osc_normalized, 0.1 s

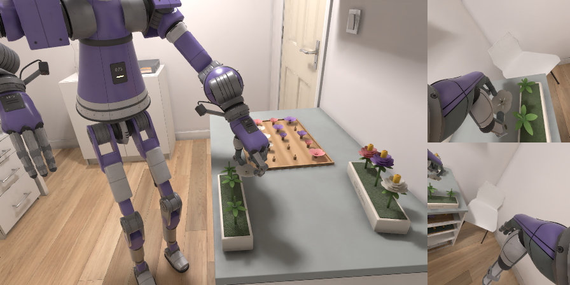R 379 -302 273, 0 0 -100, 100 0 0, 96, tips 15 -12 123, 21 106 124, 4 106 125, -13 107 122. L 583 101 148, 0 0 -100, -100 4 0, 25, tips 16 -20 106, 17 -75 108, 7 -44 66, -10 -41 59. Base. Camera 994 -301 542, -72 52 -47, 61 79 -6

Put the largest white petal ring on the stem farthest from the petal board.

[0.000, 0.000, 0.000, 0.000, 0.000, 0.000, -1.00, 0.000, 0.000, 0.000, 0.000, 0.000, 0.000, 0.000, 0.000, 0.000, 0.000, 0.000, 0.000, 0.057, -0.102, 0.006, 0.004, 0.005, -0.107, 0.79, 0.000, 0.000, 0.000, 0.000, 0.000, 0.000, 0.000, 0.000, 0.000, 0.000, 0.000, 0.000, 0.000, 0.000, 0.000]
